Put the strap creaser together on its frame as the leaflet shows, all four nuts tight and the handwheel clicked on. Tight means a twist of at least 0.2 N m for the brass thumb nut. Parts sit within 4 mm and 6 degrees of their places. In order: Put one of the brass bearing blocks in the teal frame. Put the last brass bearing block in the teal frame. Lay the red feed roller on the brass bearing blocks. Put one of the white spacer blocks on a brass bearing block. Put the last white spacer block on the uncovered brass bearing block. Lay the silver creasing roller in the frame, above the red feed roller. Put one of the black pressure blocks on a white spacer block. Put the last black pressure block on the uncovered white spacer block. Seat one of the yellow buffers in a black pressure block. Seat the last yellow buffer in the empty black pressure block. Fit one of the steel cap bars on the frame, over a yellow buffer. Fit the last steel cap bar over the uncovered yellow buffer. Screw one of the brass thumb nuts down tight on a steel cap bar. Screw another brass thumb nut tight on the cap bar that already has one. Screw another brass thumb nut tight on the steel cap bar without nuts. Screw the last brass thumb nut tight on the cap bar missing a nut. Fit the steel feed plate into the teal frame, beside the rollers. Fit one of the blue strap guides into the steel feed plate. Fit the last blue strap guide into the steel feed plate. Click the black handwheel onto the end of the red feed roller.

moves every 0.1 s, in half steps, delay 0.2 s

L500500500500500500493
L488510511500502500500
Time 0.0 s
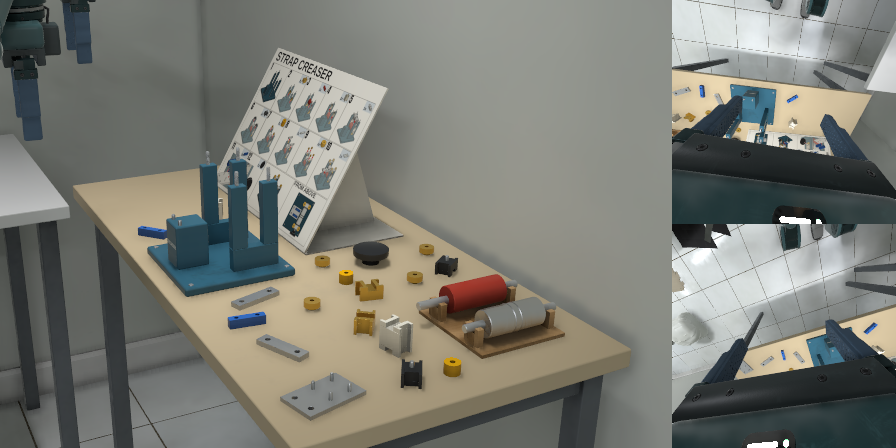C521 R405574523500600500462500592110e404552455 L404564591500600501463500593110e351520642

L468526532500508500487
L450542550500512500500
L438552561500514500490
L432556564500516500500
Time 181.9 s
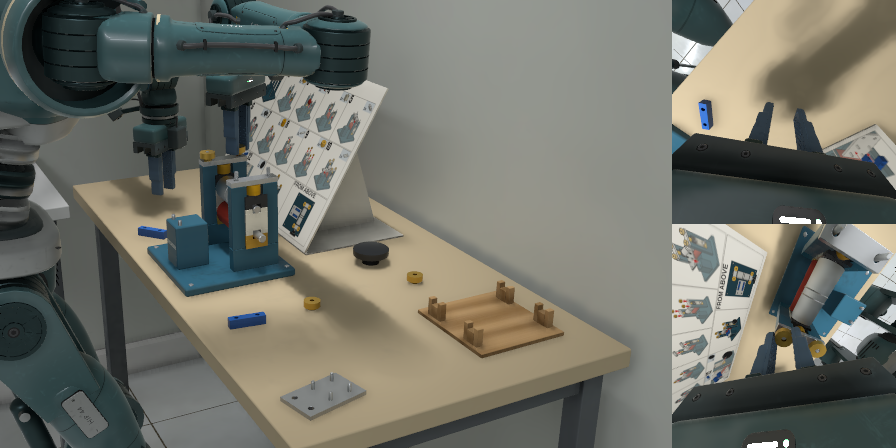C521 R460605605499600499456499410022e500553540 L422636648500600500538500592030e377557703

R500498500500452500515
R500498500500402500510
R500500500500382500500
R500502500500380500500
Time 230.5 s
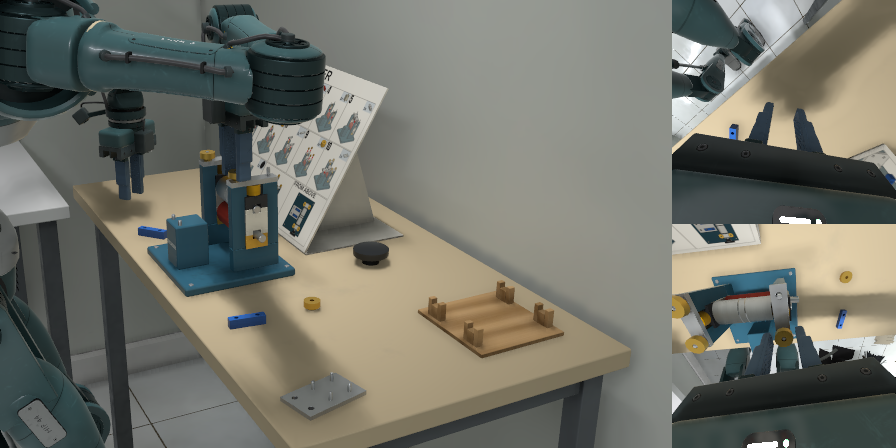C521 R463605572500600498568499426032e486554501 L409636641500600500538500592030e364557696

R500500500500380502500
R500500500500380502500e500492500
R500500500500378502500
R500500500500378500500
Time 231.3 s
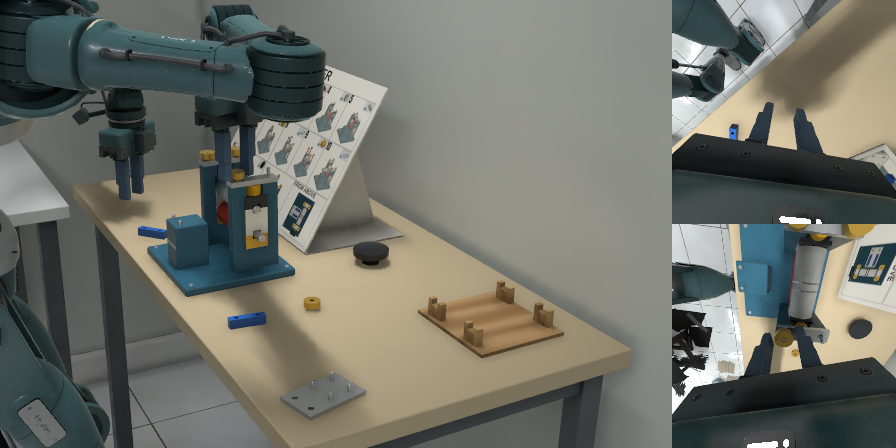C521 R463605572500600499550501587032e486553501 L409636641500600500538500592030e364556696

R500500500500380500500e500494502
R500500500500380500500
R500498500500380502500
R500500500500378502500
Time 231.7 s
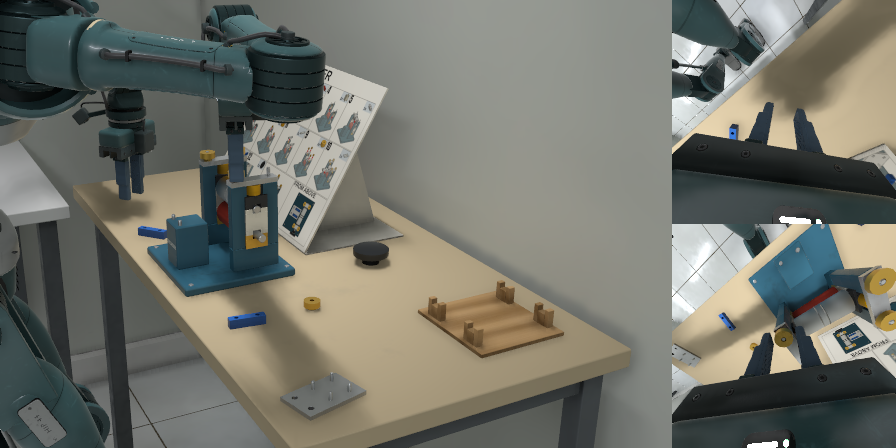C521 R463605572500600499465501594032e486553501 L409636641500600500538500592030e364557696

R500500500500380500500e500492502
R500500500500396500481
R500500500500476500500
R500500500500566500500
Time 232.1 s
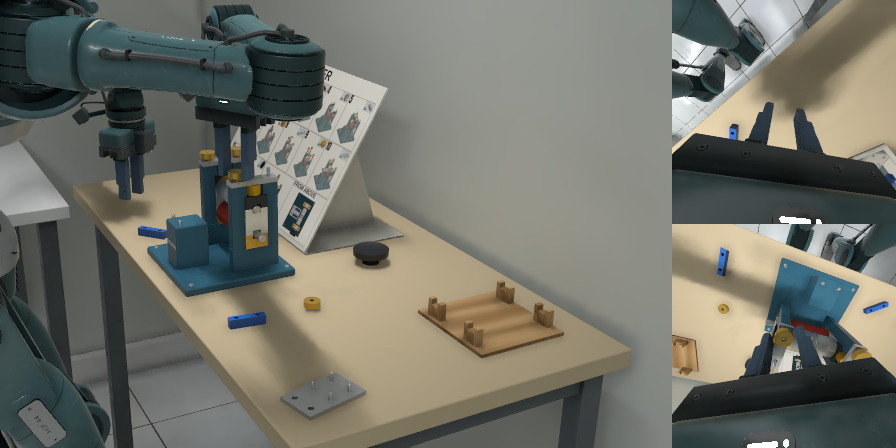C521 R463605572500600499406500533032e486552501 L409636641500600500538500592030e364557696

R500500500500612500500
R500500500500622498500
R500500500500620498500e500496502
R500500500500622498500
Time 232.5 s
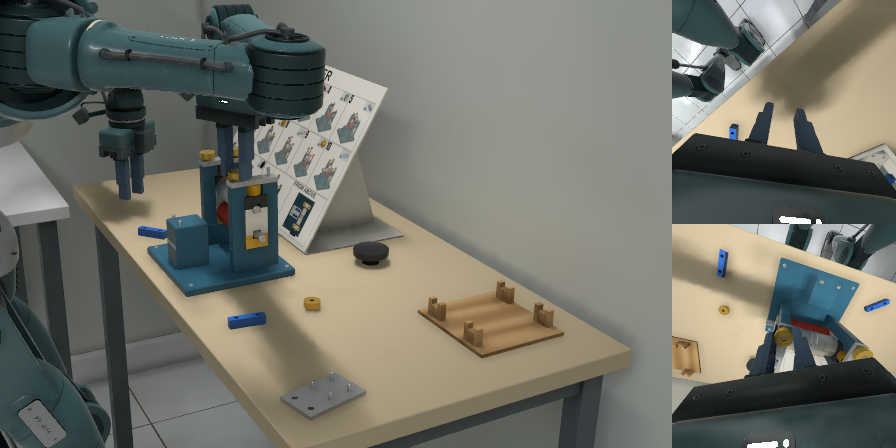C521 R463605572500600499422500563024e486553501 L409636641500600500538500592030e364557696

R500500500500620500500
R500500500500622498500
R500500500500622498500
R500500500500620500500
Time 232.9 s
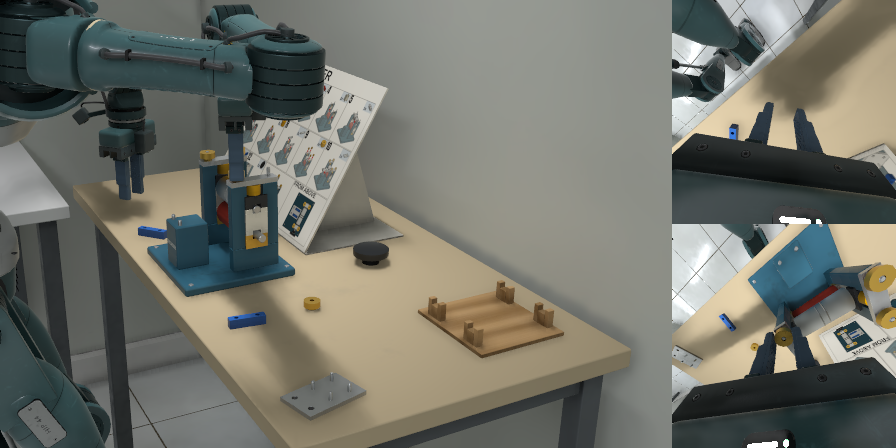C521 R463605572500600499499501600024e486553501 L409636641500600500538500592030e364557696

R500500500500620500500e499498504
R500500500500622498500
R500500500500622498500
R500500500500622498500
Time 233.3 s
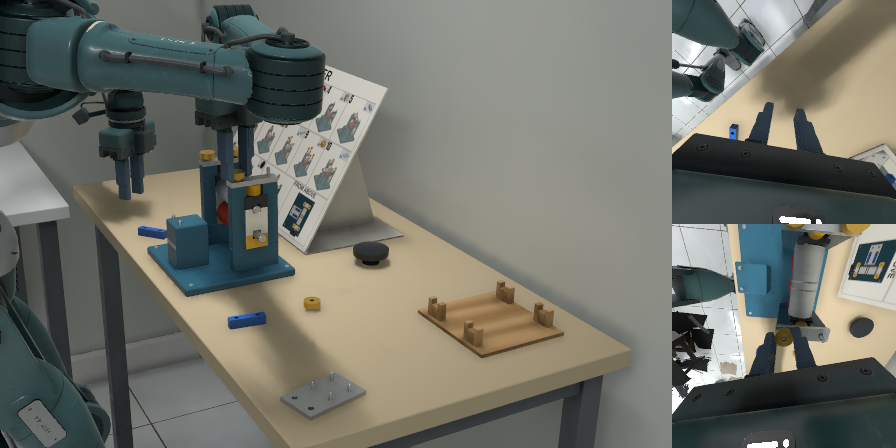C521 R463605572500600499583501555024e486553501 L409636641500600500538500592030e364557696

R500500502500620498500
R500500502500620498500e500498502
R500500502500620498500
R500500500499620496500
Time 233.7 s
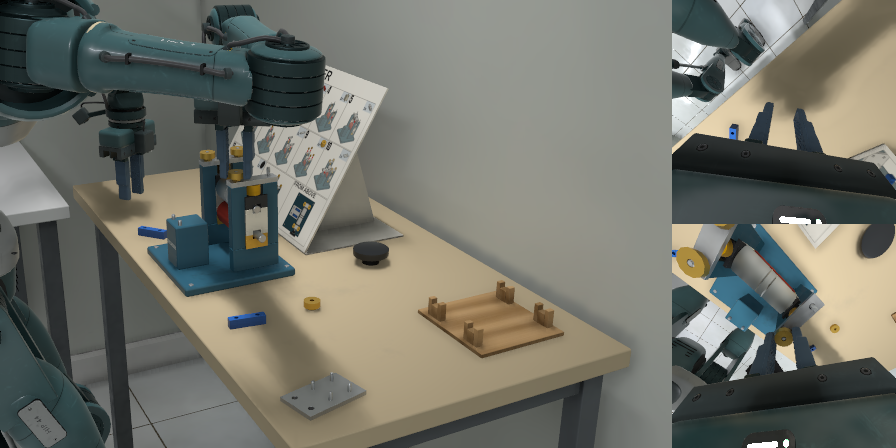C521 R463605572499600499595501470024e486554501 L409636641500600500538500592030e364557696

R500500500497620497500
R500500500498620498500e501496506
R500500500500620498500
R500500500500622498500
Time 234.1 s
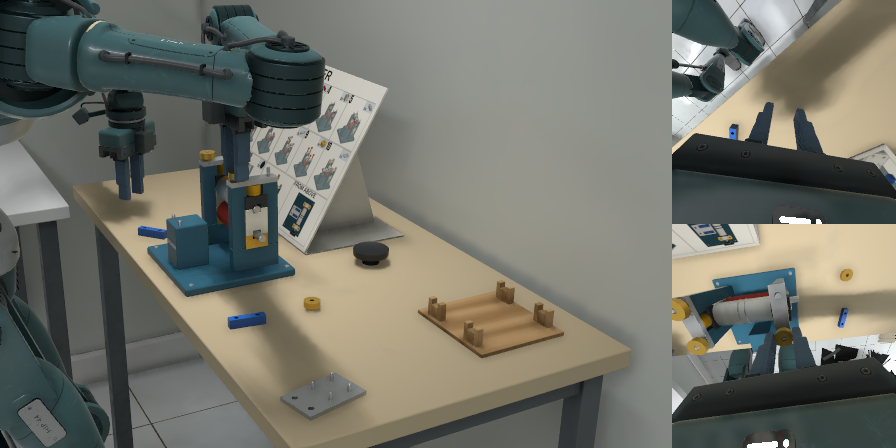C521 R463605572499600499538499407024e486555501 L409636641500600500538500592030e364557696

R500498500498620498500
R500498500498612498500
R500498500500572500500
R500498500500526500500
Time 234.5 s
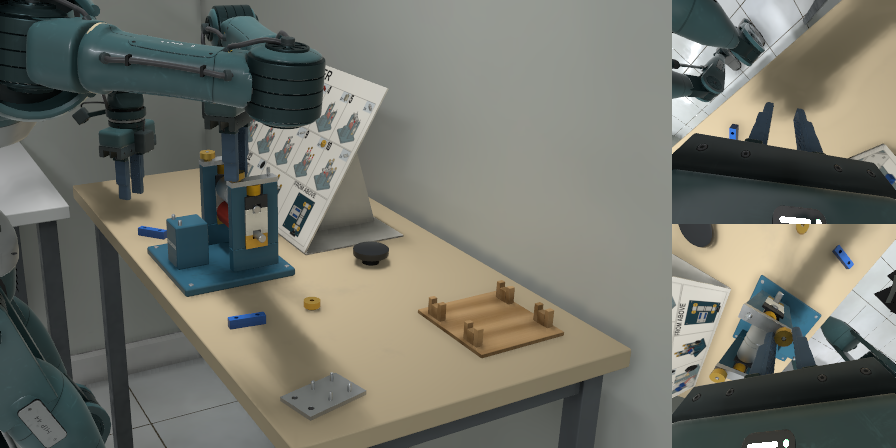C521 R463605572500600499462499407024e486555501 L409636641500600500538500592030e364557696

hold
hold
R500498500500452500514
R500498500500402500508e500494500
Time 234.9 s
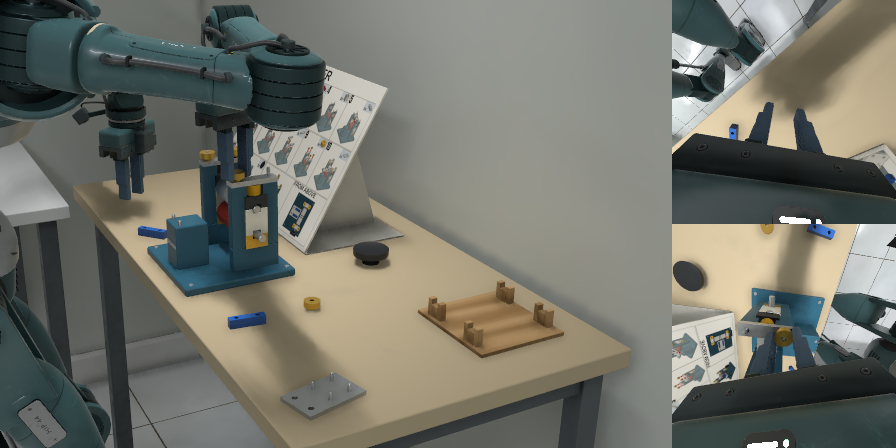C521 R463605572500600499435499424024e486556501 L409636641500600500538500592030e364557696

R500500500498382500500
R500502500498380502500
R500502500500378502500
R500500500500380502500e501494496
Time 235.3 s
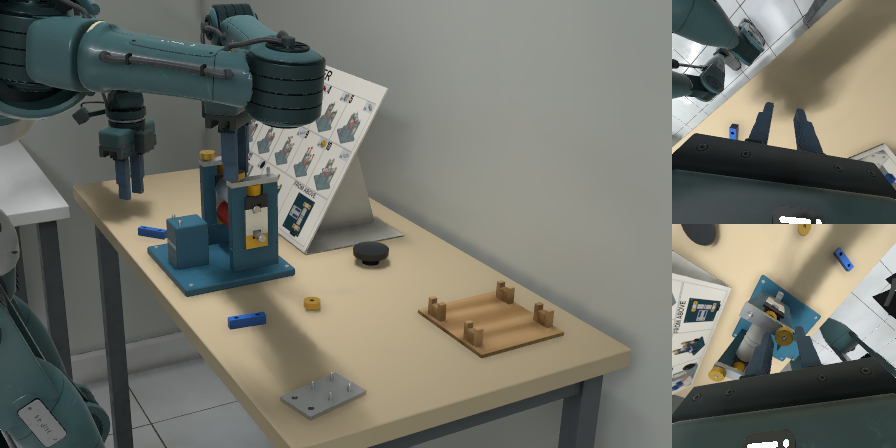C521 R463605572500600498497498400032e486555501 L409636641500600500538500592030e364557696

R500500500500380502500
R500500500500380502500
R500500500500380500500
R500500500500378500500
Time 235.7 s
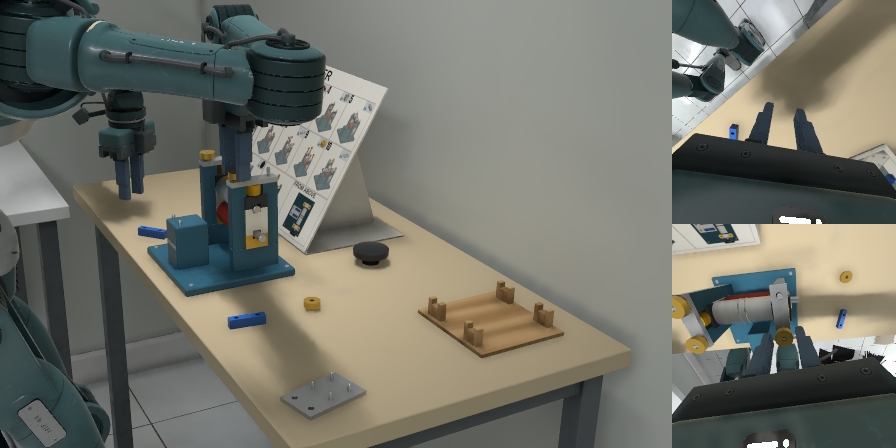C521 R463605572499600498567499426032e486554501 L409636641500600500538500592030e364557696

R500500500500378502500e500494500
R500500500500380502500
R502500500500380502500
R500500500500382502500
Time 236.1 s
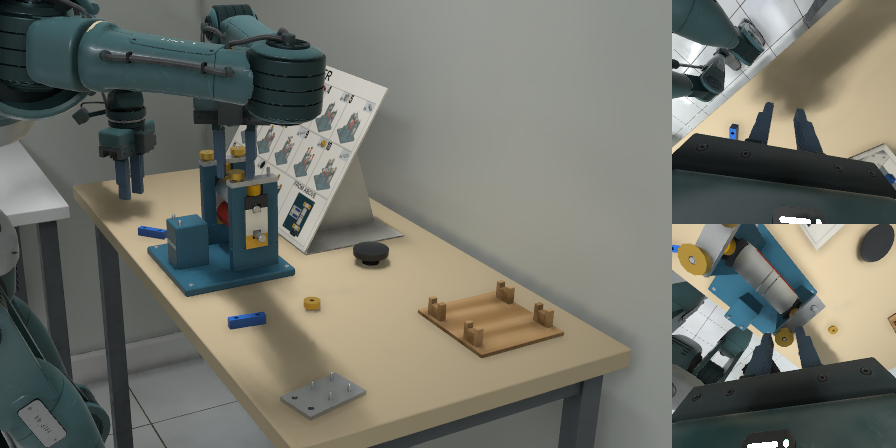C521 R463605572500600498599501517032e486554501 L409636641500600500538500592030e364557696

R500500500500380502500
R500500500500380500500e500492502
R500500500500378500500
R500498500500378502500
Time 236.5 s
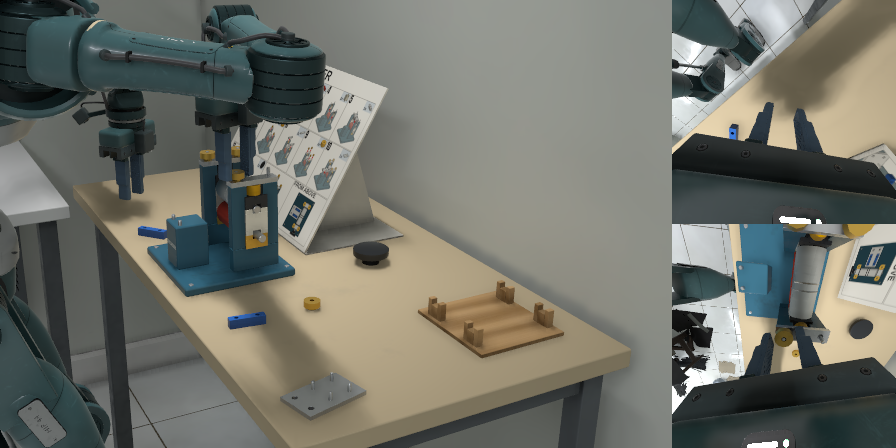C521 R463605572500600499550501586032e486553501 L409636641500600500538500592030e364557696

R500500500500380502500
R500500500500380502500
R500500500500380500500
R500500500500380500500e500490502
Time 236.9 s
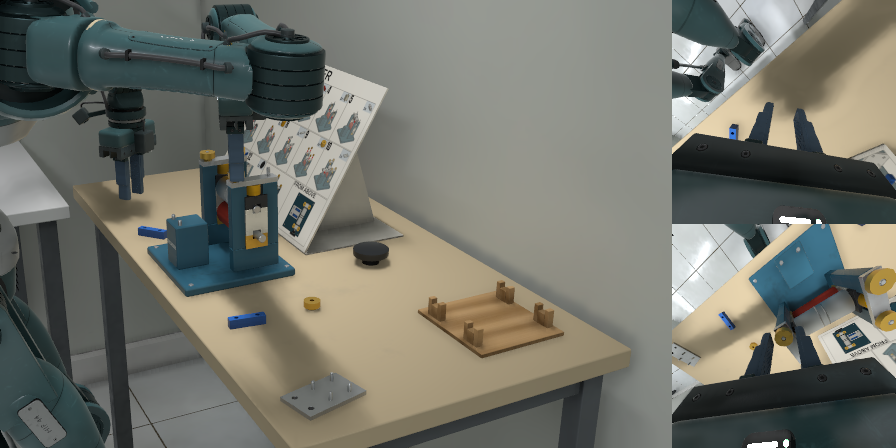C521 R463605572500600499464501593032e486553501 L409636641500600500538500592030e364557696

R500500500500380500500
R500500500498396502481
R500500500498480500500
R500500500500566500500
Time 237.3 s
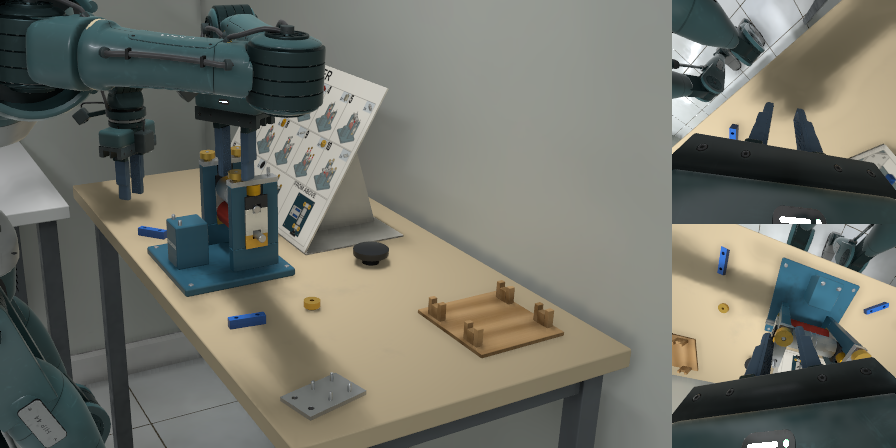C521 R463605572500600499406500533030e486552501 L409636641500600500538500592030e364557696

R500500500502612498500
R500500500500622498500
R500500500500624498500e500498502
R500500500500622498500
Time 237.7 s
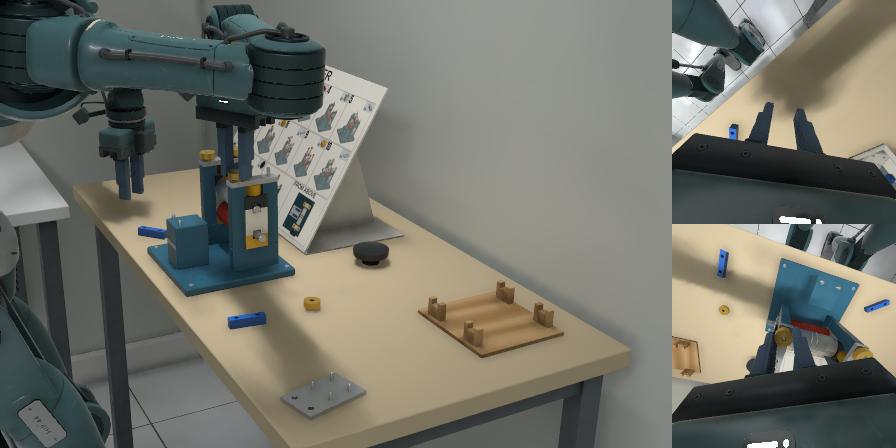C521 R463605572500600499430501571022e486553501 L409636641500600500538500592030e364557696

R500500500500620498500
R500500500500622498500
R500500500500624498500
R500500500500624498500e500496502
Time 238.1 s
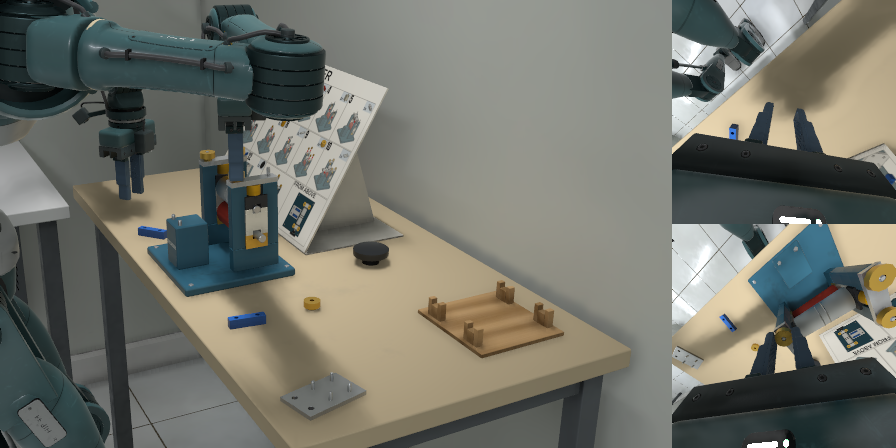C521 R463605572500600499511501599022e486553501 L409636641500600500538500592030e364557696

R500500500500622498500
R500500500500622498500
R500500500500622498500
R500500500500622498500
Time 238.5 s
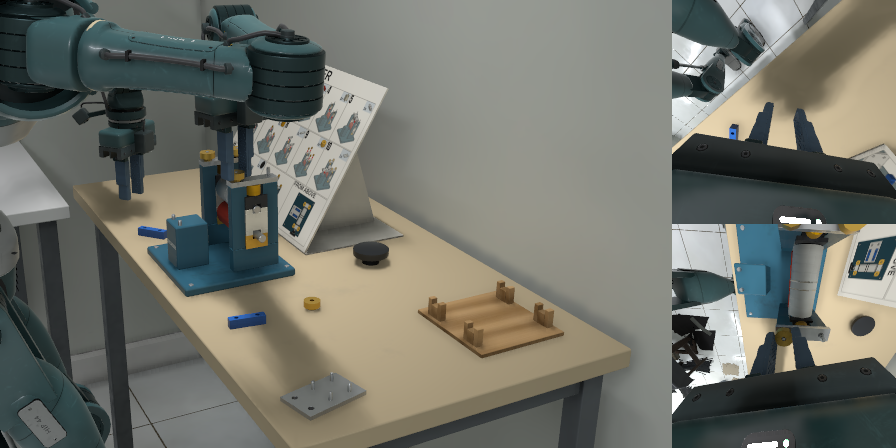C521 R463605572500600499578501562022e486553501 L409636641500600500538500592030e364557696

R500500500500622498500
R500500500500622498500e500500500
R500500500500622498500
R500500500500622498500
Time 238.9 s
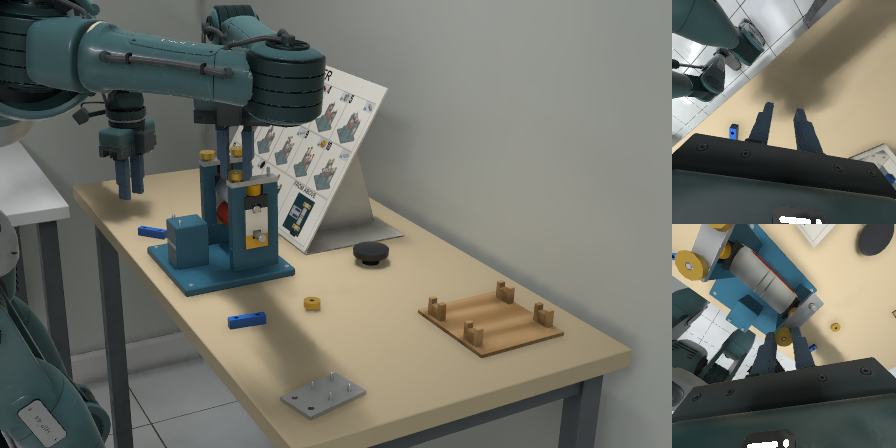C521 R463605572499600499594500467022e486555501 L409636641500600500538500592030e364557696

R500500500500622498500e500500500
R500500500499624496500
R500500500497622497500
R500500500498618498500
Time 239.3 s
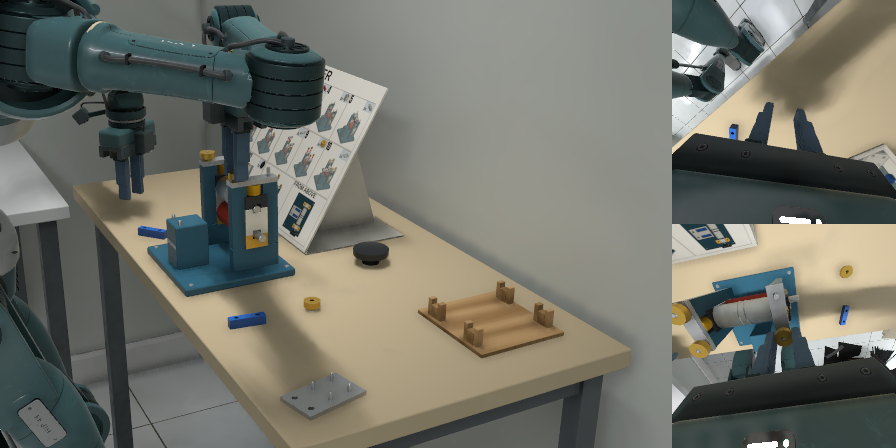C521 R463605572499600499533500406022e486555501 L409636641500600500538500592030e364556696

R500500500498596500500e501498504
R500500500498566500500
R500500500498536500500
hold
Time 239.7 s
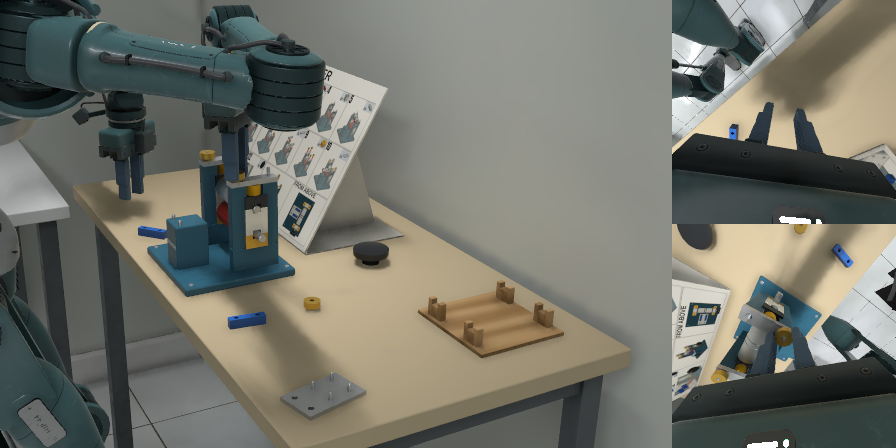C521 R463605572500600499459499409022e486555501 L409636641500600500538500592030e364557696

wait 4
R500502500
hold
hold
R500502500500458500515
R500502500500414500510
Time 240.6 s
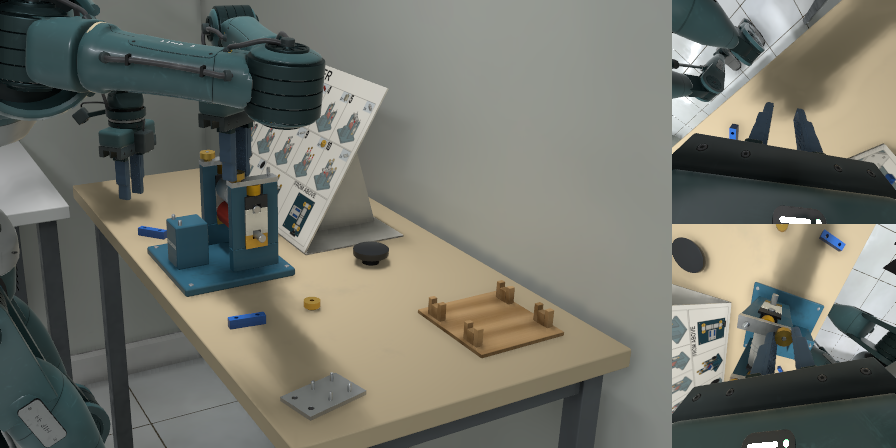C521 R463605572500600499450499414022e486555501 L409636641500600500538500592030e364557696

R500502500498394500500
R500500500498394500500
R500500500500394500500
R500500500500392502500e501492496
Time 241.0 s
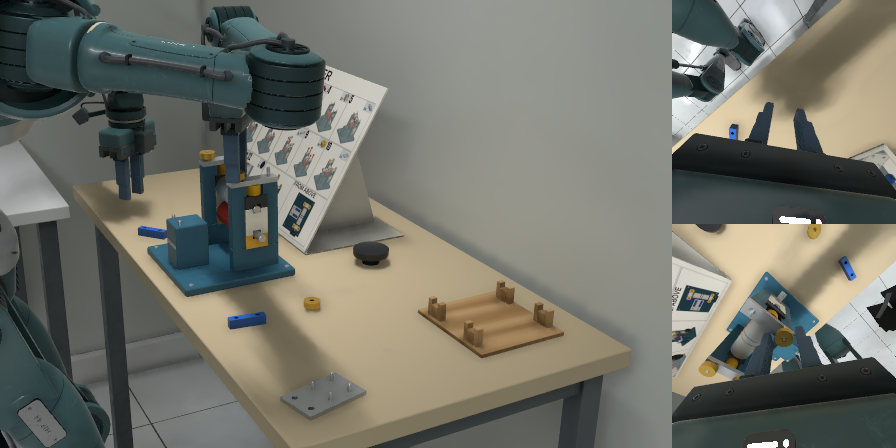C521 R463606572500600499497499400032e486555501 L409636641500600500538500592030e364557696

R500500500500394502500
R500500500500394500500
R500500500500394500500
R500500500500392502500
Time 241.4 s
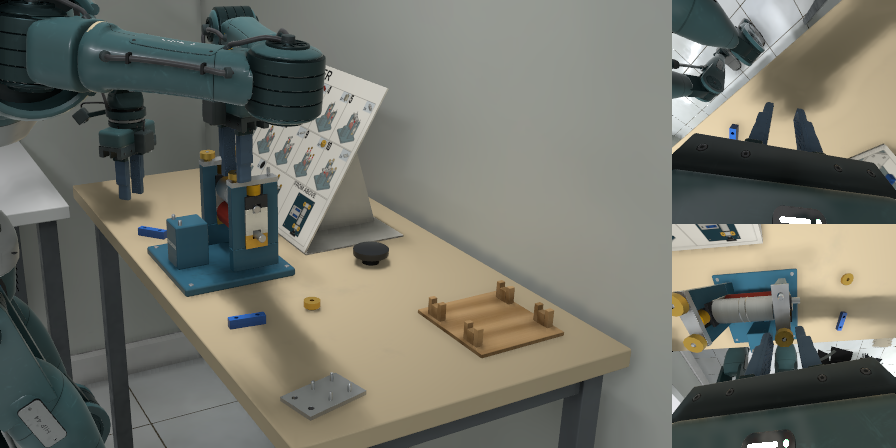C521 R463606572500600499575499434032e486554501 L409636641500600500538500592030e364557696

R500500500500394502500
R500500500500406500481
R500500500500460500500e500490502
R500500500500520500500
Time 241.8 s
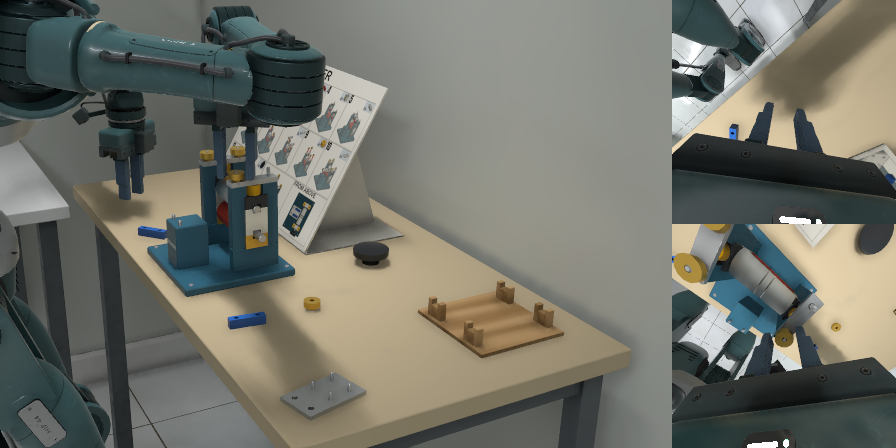C521 R463606572500600499600500506031e486555501 L409636641500600500538500592030e364557696

R500500500500552500500
R500500500500558500500
R500500500500558500500
R500500500500556500500
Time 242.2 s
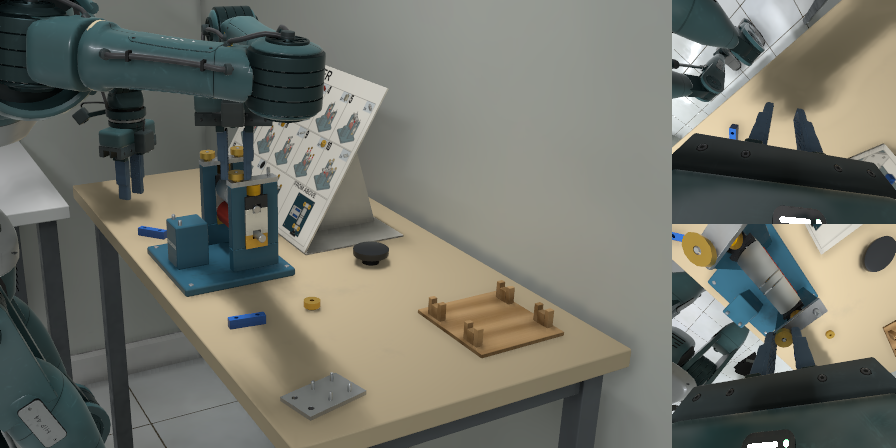C521 R463606572500600499600500498023e486553501 L409636641500600500538500592030e364557696

R500500500500542500500
R500500500500488500500
hold
hold
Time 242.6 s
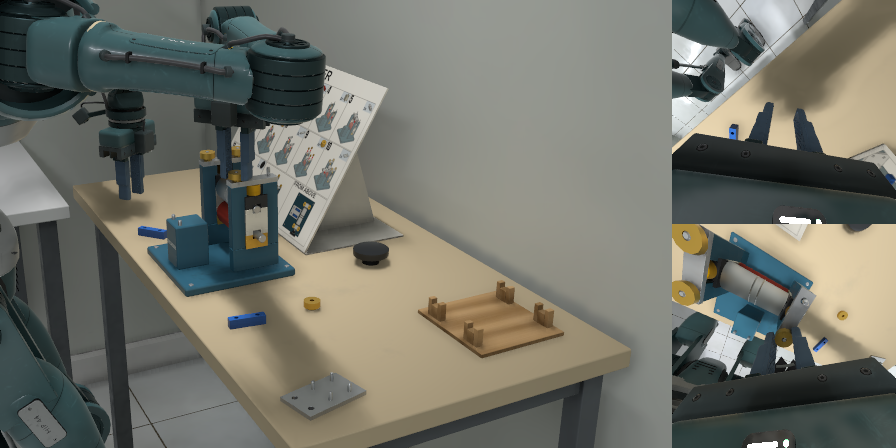C521 R463606572500600499593500463023e486554501 L409636641500600500538500592030e364557696

hold
hold
R500500500500498500515
R500500500500498500511
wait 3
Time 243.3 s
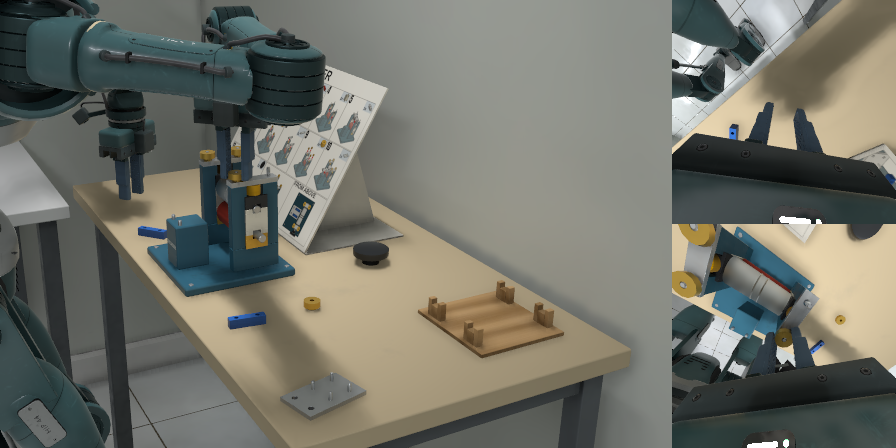C521 R463606572500600499596500473022e486554501 L409636641500600500538500592030e364557696

hold
R500492500
R500468500500498500500
R505450495500488500500
